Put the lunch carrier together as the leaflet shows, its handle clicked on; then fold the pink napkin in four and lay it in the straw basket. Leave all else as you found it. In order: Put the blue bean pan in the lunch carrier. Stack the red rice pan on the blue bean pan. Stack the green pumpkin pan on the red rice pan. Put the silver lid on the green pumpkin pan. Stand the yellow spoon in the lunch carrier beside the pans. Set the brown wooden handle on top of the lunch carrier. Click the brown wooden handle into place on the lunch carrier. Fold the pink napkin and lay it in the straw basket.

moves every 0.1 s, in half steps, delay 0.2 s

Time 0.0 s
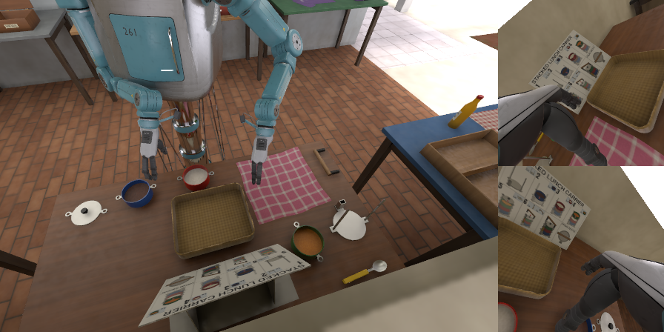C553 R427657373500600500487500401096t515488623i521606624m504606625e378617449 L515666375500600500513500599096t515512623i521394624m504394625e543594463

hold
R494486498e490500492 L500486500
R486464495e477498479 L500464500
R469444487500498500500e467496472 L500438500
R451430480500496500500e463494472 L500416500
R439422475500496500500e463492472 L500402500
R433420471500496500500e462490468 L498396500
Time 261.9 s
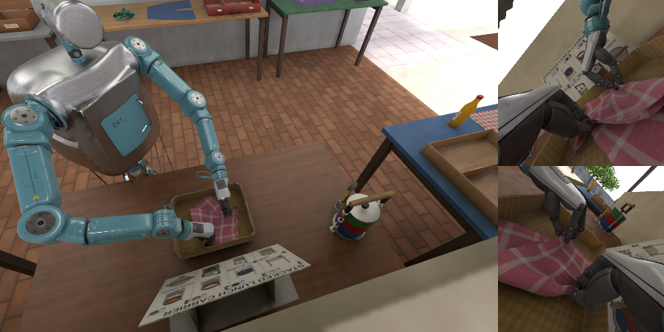C553 R468710326500600500599500514000t516534624i522548625m502546625e377639308 L485708351519585451470553579000t515463626i521449626m504448626e446654456

hold
hold
hold
R498502500
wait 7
Le506494500
hold
L496490502498498498500e508496510
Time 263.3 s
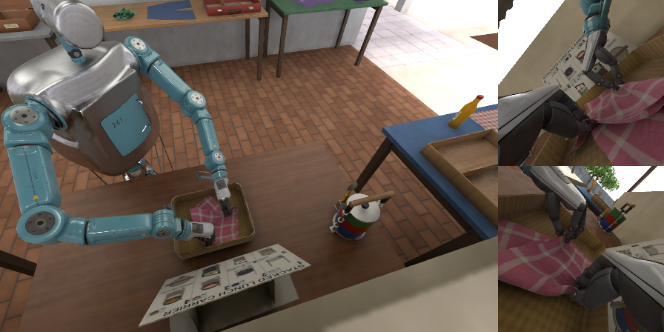C553 R467710325500600499599500514000t516534624i522548625m502546625e377639308 L485708351519585451470553579000t515463626i521449626m504448626e445654456

L488476505494492496500e511500525
L480464505490486496500
L476460507490484496500
L474458507490482494500
L472460505490480494500
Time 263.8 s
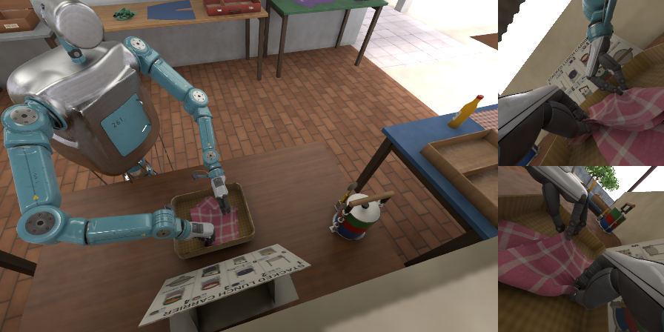C553 R467710326500600499599500514000t516534624i522548625m502546625e377640307 L483704352523582448466557575000t515463626i521449626m504448626e448654461

L466462504492476494500
L462466502492474494500
L460470500494470496500e477522487
L458478500496466498500
L456486498500466500500
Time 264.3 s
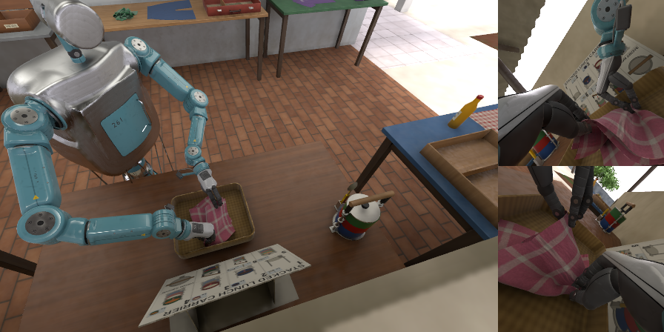C553 R467710326500600500599500514000t516534624i522548625m502546625e377640307 L475693353538577448456564562000t515463626i521449626m504449626e445659465

L456492498502464502500e462516456
L460496498502464504500e467502450
L462502500504468504500e471494447
L468502500504474504500e476494455
L476500499502480504500
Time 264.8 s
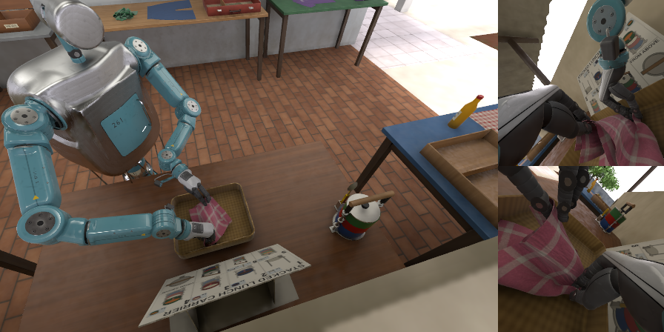C553 R467710326500600499599500514000t516534624i522548625m502546625e377640307 L465689353551577461438564545000t515463626i521449626m504449626e437663456

L488500501502486502500
L494500500
hold
hold
hold
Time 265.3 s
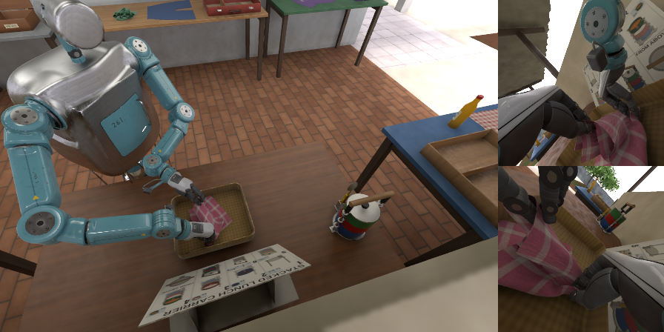C553 R467710326500600500599500514000t516534624i522548625m502546625e377640307 L459690353555578472430562536000t515462626i521449626m504449625e432663448

L502500500500502500500
L510496502500508500500
L518492499498518498500
L528490499496526496500
L534490498496532494500
L540492498496536496500
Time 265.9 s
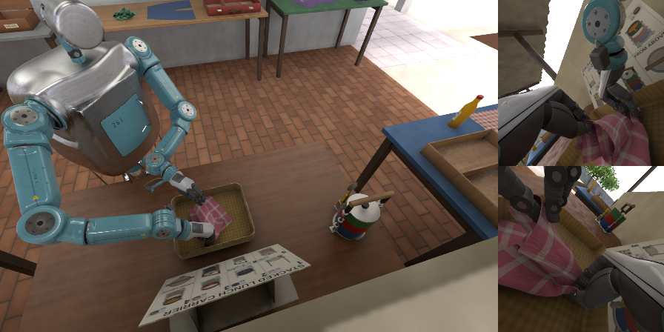C553 R467710326500600500599500514000t516534624i522548625m502546625e377640307 L461689353554578468433563540000t515463626i521449626m504449625e434662451

L544496498498540496500e552470545
L546502498500540498500e548464540
L548508498500538500500e540466532
L548512498500536502500
L546512498502536502500
